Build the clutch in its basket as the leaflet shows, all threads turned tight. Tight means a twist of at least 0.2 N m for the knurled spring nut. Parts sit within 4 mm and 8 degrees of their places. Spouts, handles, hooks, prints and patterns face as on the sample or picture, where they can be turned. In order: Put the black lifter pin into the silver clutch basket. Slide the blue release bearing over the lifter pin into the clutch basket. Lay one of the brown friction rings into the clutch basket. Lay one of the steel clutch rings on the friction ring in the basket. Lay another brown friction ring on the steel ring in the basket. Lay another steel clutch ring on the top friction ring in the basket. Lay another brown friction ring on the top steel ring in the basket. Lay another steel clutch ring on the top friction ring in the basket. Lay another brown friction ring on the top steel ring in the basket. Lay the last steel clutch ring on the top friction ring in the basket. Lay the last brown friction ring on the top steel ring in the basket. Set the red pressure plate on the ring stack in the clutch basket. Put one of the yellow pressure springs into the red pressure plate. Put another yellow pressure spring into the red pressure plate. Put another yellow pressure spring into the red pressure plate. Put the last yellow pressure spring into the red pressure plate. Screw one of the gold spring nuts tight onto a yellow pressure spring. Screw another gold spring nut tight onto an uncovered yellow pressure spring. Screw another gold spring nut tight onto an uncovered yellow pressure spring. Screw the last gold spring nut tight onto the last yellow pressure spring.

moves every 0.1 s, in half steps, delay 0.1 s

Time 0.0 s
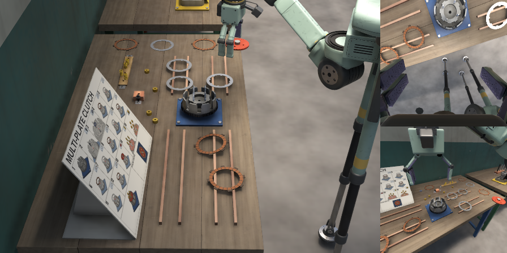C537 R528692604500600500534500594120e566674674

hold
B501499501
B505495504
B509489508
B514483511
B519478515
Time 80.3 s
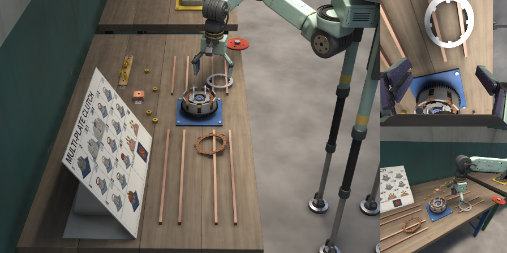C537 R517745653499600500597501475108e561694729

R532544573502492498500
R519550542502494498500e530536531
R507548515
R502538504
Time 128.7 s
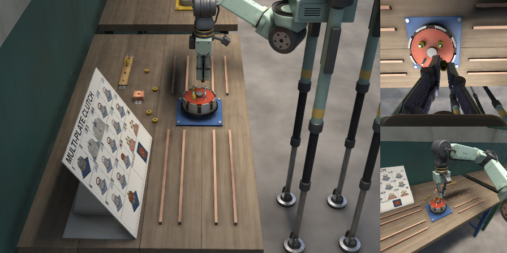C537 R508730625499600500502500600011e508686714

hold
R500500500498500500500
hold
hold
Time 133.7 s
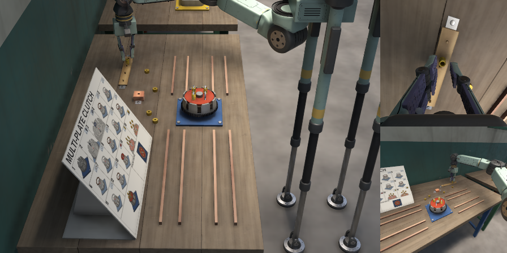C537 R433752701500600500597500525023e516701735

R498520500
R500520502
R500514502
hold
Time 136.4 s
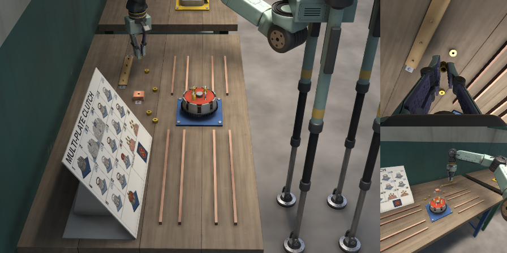C537 R450740681499600501585501552011e520695736

R585474401498458498500
R585476399500456498500
R585478399500456498500
R585480399498458498500
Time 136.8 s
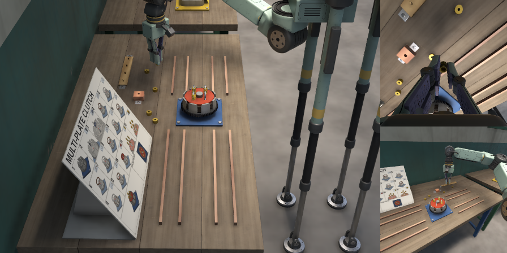C537 R468734661499600501565500576011e519691734

R587482397498456498500
R587482399498456498500
R587484395500456498500
R587488397500456498500
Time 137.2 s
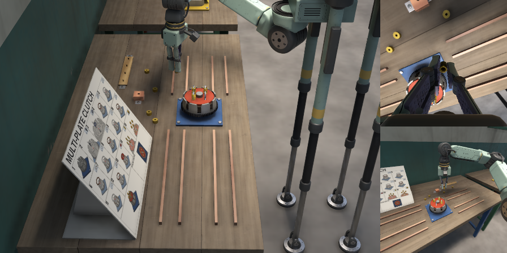C537 R486731640500600500538500592011e514688726

R583490401498458498500
R578494408498460500500
R567500421498466500500e478486434
R547506444498478500500
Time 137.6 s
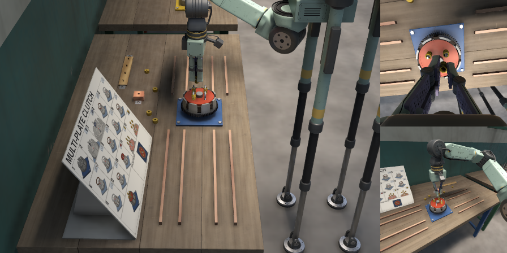C537 R503729620499600501510499600011e507686710

R527508466498488498500
R511508487498494498500
R502504496
hold
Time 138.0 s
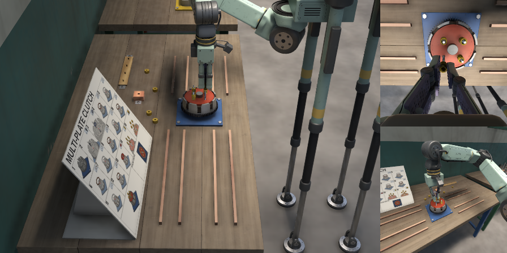C537 R508730614500600500501500600011e505685703

hold
R500504500
R500510500
R500518500
R500522502
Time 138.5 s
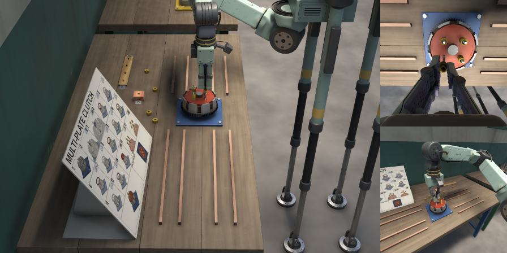C537 R508731614500600500501500600011e504685703

R500528502
R500528500
R498528500
R500524500
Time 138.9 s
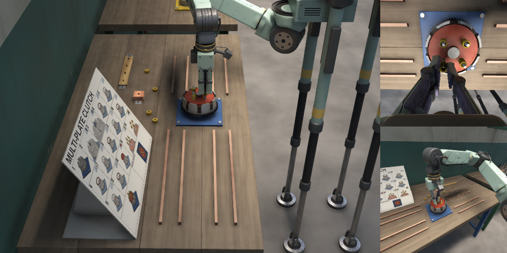C537 R508737614500600500501500600011e504687704

R500516500
R500508500500500502510
R500502500500500500508
hold
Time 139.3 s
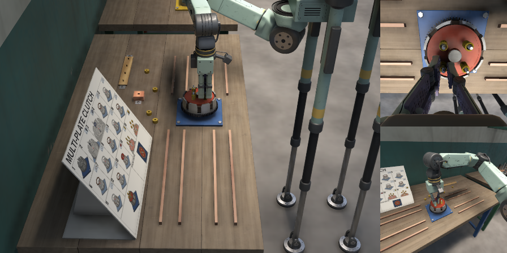C537 R508740614500600500501500600012e503689704

hold
hold
hold
R500488500
R498474500
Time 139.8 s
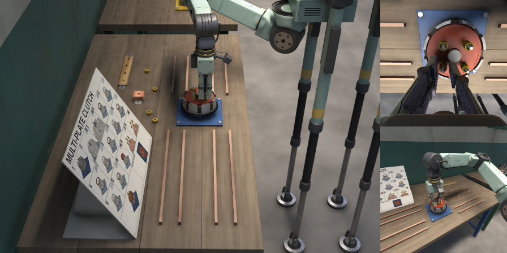C537 R508740614500600500501500600019e503689704

R490458501500502502500
R476452502500504500500
R442468503500510500500
R409494506502514500500
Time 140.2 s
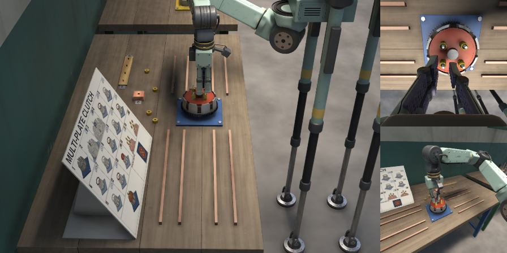C537 R505732614500600499503501600019e504686703

R391518509502516500500
R387534508500518500507
R383546508500518502500
R387554506500516502500
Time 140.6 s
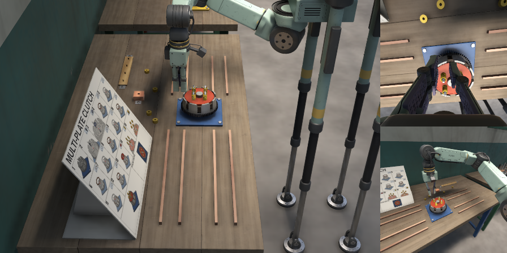C537 R485735615501600500514500599021e502689702

R397558505500516502500
R415558507500514502500
R446558503500508502500
R472556502500504502500
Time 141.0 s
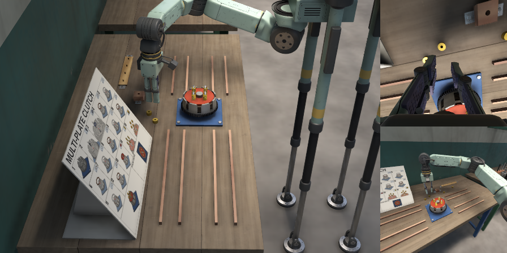C537 R464746617501600500525499597026e499696699

R490548499
R496534500
R500518498
hold
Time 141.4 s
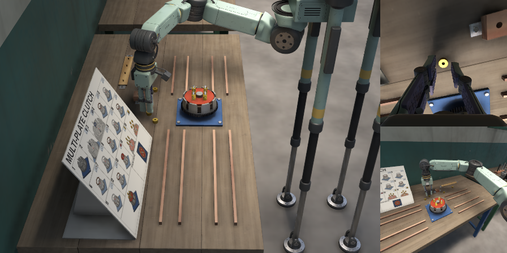C537 R460756617500600500527500596026e498701698

hold
hold
R500506502
R500512502
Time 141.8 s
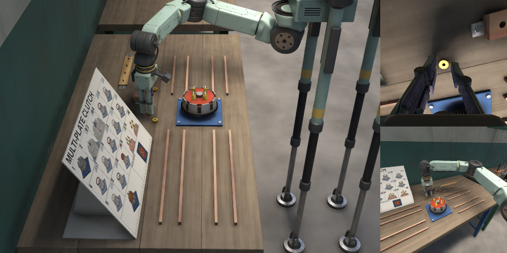C537 R460757617500600500527500596026e498701698

R500516502
R500516500
R500512500
hold
